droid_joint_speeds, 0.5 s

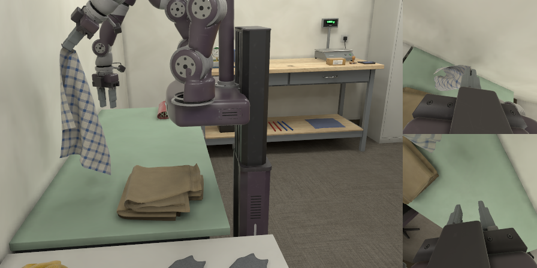R joints -2 16 28 108 0 28 -61, 398 -178 420, 0 0 -100, 89 -46 0, 40. L joints -20 -18 16 122 -23 14 62, 441 70 676, 72 -17 -67, 18 -89 42, 3. Torso joints 848. Base. Camera 75 1228 759, -3 -95 -32, -100 4 -2

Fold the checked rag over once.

[0.01, -0.01, 0.00, 0.01, 0.01, -0.01, -0.02, 0.58, -0.02, -0.01, 0.01, 0.00, -0.04, 0.01, 0.04, 0.98, 0.000, -0.039, -0.077, 0.004]
